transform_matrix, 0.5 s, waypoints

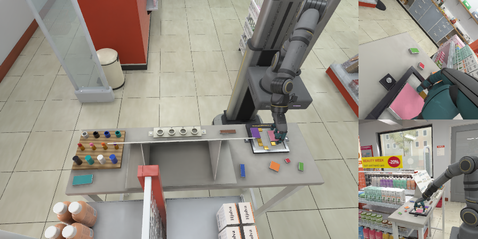R 423 -123 882, 0 0 -100, 100 2 0, 39, tips 13 4 105, 13 75 106, 5 36 62. Base. Camera 879 -552 1631, -59 2 -81, 3 100 1
matrix: -0.020 1.000 0.003 0.423 1.000 0.020 0.000 -0.123 0.000 0.003 -1.000 0.882; gripper: 0.039; thumb: 0.013 0.004 0.105; index: 0.013 0.075 0.106; middle: 0.005 0.036 0.062
base: 0.000 0.000 0.000

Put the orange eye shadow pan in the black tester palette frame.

matrix: 0.241 0.970 0.000 0.486 0.970 -0.241 -0.001 -0.140 -0.001 0.000 -1.000 0.911; gripper: 0.031; thumb: 0.013 0.010 0.105; index: 0.013 0.068 0.106; middle: 0.005 0.036 0.063
